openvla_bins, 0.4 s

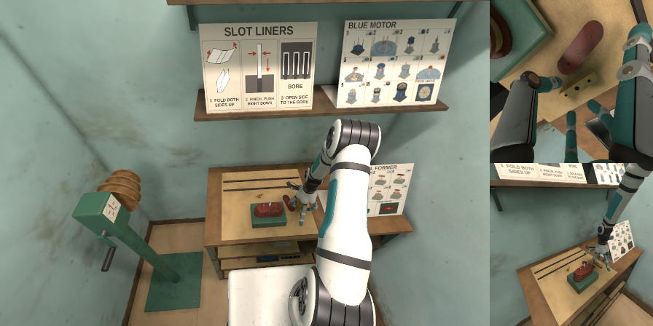R 304 226 1050, -1 67 74, 100 -4 5, 58, tips 0 -37 146, 110 -36 131, 22 30 146, -22 30 147, -109 -35 133. Base. Camera 1805, 0 -67 -74

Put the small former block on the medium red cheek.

132 130 133 128 128 128 83 128 131 128 127 128 129 125 126 128 130 125 128 128 128 128 128 128 128
